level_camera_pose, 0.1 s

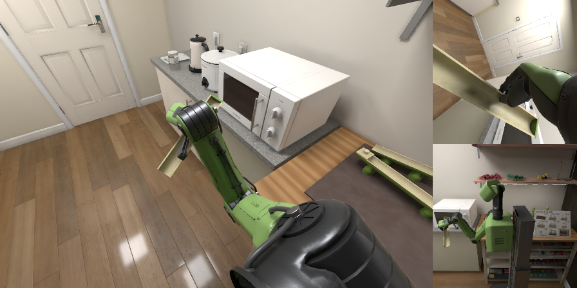R -93 378 462, 20 80 56, -81 -19 55, 0, tips 15 38 124, 25 52 126, 6 53 125, -10 43 55. Base. Head -40 45. Camera 600, 0 70 71, 100 0 0
R477594366520580556419481555000t500500500i500500500m500500500r500500500 B500500500 E500500

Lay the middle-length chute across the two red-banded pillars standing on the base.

R477589365t501512496i498493497m499495497r500499500
